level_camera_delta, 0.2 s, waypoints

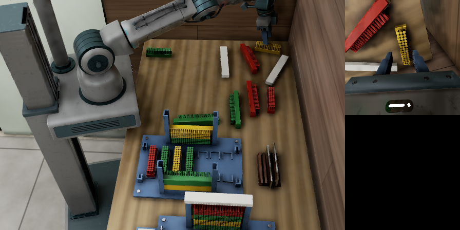R 351 1058 1342, 17 98 -8, 40 0 92, 44. Base. Camera 1928, -3 75 66, 100 4 0

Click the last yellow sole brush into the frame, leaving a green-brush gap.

R501500500500500500500 B500500500
